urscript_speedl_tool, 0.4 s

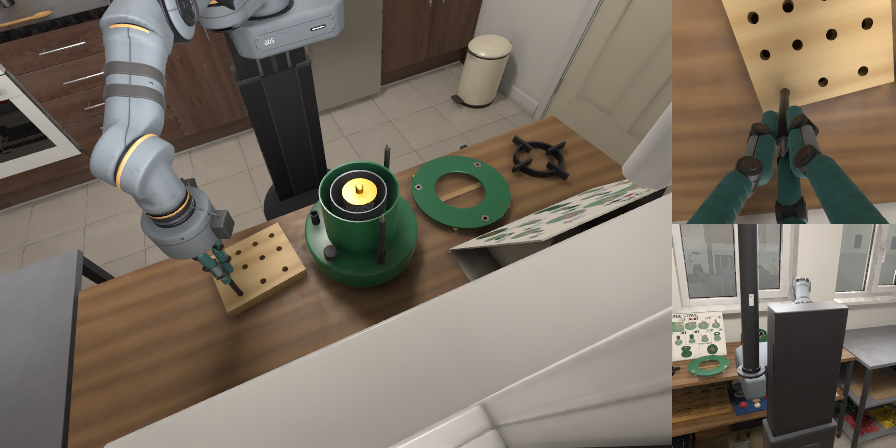R -270 556 288, 0 100 -1, 55 1 84, 11. Base. Camera 687, -7 82 57, 100 9 0

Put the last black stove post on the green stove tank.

speedl(in_tool([-0.001, 0.002, -0.057, 0.00, 0.00, 0.00]), a=5)
rq_move(239)
set_base([0.000, 0.000, 0.000])
